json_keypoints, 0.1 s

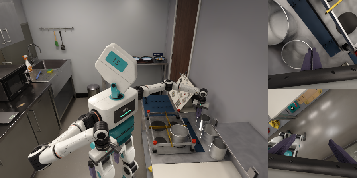R 330 -330 310, 0 0 -100, 0 -100 0, 128. L 429 643 110, -1 0 -100, -97 -24 1, 4. Base. Camera 781 -631 1046, -58 66 -47, 75 66 -1
{"right": {"points": [330.0, -329.9, 430.3, 330.0, -255.8, 310.4, 329.9, -403.8, 310.3]}, "left": {"points": [429.6, 643.0, 230.1, 416.9, 640.2, 110.2, 440.2, 646.1, 110.0]}, "base": [0.0, 0.0, 0.000]}

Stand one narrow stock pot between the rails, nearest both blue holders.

{"right": {"points": [329.5, -330.4, 430.3, 329.6, -256.3, 310.5, 329.5, -404.3, 310.2]}, "left": {"points": [421.2, 635.2, 261.8, 411.6, 632.8, 141.8, 431.0, 637.7, 141.9]}}
